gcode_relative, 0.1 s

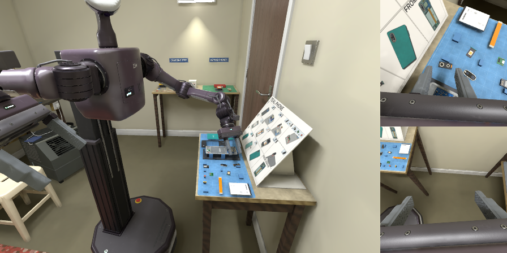R 273 -484 352, 61 18 -77, 32 -95 3, 110. L 582 83 55, 34 -58 -74, -86 -52 1, 40. Base. Camera 559 -687 535, -23 88 -42, 97 24 -2

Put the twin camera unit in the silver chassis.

T2 G91 G1 X0.6 Y-1.0 Z-1.0 A-0.2 B-0.3 C-1.7 S40.0
